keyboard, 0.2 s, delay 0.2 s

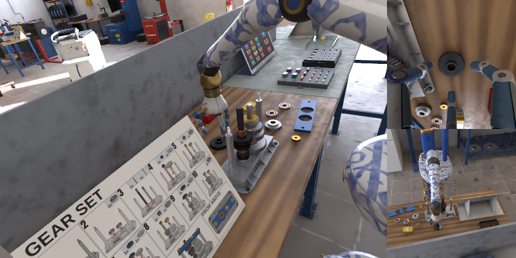R 9 490 729, 1 100 0, -28 0 96, 83, tips 0 -50 146, 43 25 146, -42 24 146. Base. Camera 555, -9 54 84, 99 17 0

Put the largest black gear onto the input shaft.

> a1 f6 x1
